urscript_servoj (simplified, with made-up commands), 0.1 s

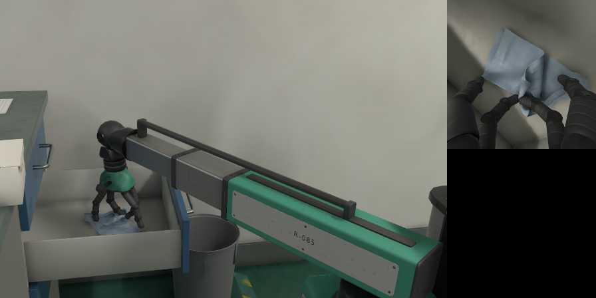R joints 53 144 161 -2 -94 -25, 506 -620 446, -6 3 -100, 88 -47 -7, 123, tips 19 -70 147, 18 69 147, -18 3 141, -18 -11 146. Torso joints 362. Camera 459 675 1180, -17 -91 -38, -99 16 4
servoj([0.9268, 0.144, 0.161, -0.0307, -1.6336, -0.4420])
rq_move(6)
set_thumb([0.019, -0.070, 0.147])
set_index([0.018, 0.069, 0.147])
set_middle([-0.018, 0.003, 0.141])
set_ring([-0.018, -0.011, 0.146])
set_torso([0.362])

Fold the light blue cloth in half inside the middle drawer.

rq_move(7)
set_thumb([0.018, -0.069, 0.147])
set_middle([-0.018, -0.007, 0.135])
set_ring([-0.018, -0.002, 0.144])
set_torso([0.359])
